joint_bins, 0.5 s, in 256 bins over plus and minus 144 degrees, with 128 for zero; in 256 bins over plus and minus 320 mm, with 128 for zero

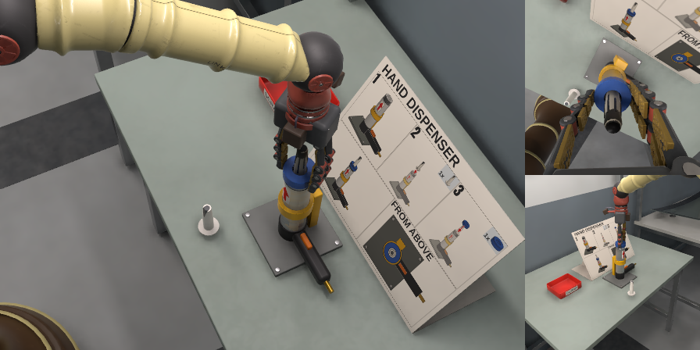R joints 38 48 16 55 0 61 134, 644 -473 1001, 0 -1 -100, 15 -99 0, 57. Torso joints 304. Camera 97 -819 2041, 41 32 -86, 65 -76 2

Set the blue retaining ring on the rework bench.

128 128 128 128 128 128 128 90 128
